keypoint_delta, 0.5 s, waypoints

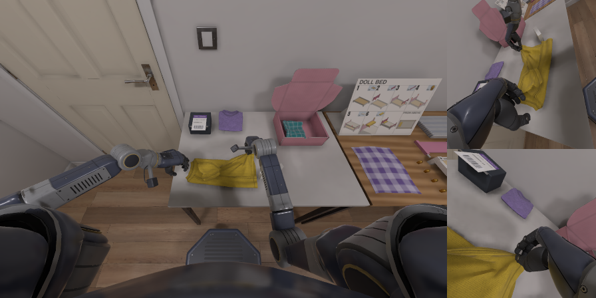R 126 653 419, 0 100 2, -3 -2 100, 0, tips 17 43 123, 24 56 126, 5 50 123, -10 43 56, -22 42 51. L -188 604 291, 0 100 0, -82 0 -57, 29, tips 14 -25 125, 21 -69 125, 4 -69 125, -13 -70 122, -28 -72 109. Base. Head 0 56. Camera 1486, 0 83 56, 100 0 0

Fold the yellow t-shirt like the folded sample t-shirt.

R500499504501500497501500497t500512495i498491497m500497499r500500500l500500500 L500500500504500502496500497t500499500i500500500r500500500l500501500 B500500500
